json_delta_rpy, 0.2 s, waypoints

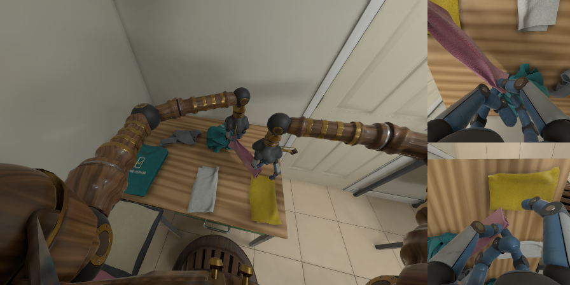R 546 -150 956, 0 0 -100, -68 73 0, 1, tips 0 -2 174, 79 0 181, 2 18 179, 26 0 113. L 705 -4 955, 0 -1 -100, -69 73 -1, 6, tips 0 9 178, -26 0 114, -5 -17 179, -55 0 179. Base. Head 11 49. Camera 115 13 1591, 64 12 -76, 18 -98 0

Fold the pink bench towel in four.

{"right": {"position": {"x": -29.6, "y": 24.2, "z": -1.2}, "rotation": {"roll": -0.1, "pitch": 0.2, "yaw": -5.8}, "thumb": {"thumb_x": 0.0, "thumb_y": 5.5, "thumb_z": -3.6}, "index": {"index_x": -4.5, "index_y": 0.0, "index_z": -1.0}, "middle": {"middle_x": -2.0, "middle_y": -11.0, "middle_z": -5.6}, "ring": {"ring_x": -0.2, "ring_y": 0.0, "ring_z": -0.5}}, "left": {"position": {"x": -15.2, "y": 7.2, "z": -1.9}, "rotation": {"roll": 0.6, "pitch": 0.2, "yaw": -5.9}, "grip": 0.00, "thumb": {"thumb_x": 0.0, "thumb_y": -8.4, "thumb_z": -4.8}, "index": {"index_x": 0.1, "index_y": 0.0, "index_z": 0.0}, "middle": {"middle_x": 4.9, "middle_y": 11.1, "middle_z": -5.7}, "ring": {"ring_x": -0.3, "ring_y": 0.0, "ring_z": -0.1}}, "base": {"forward": 0.1, "left": 0.0, "turn_left": 0.0}}
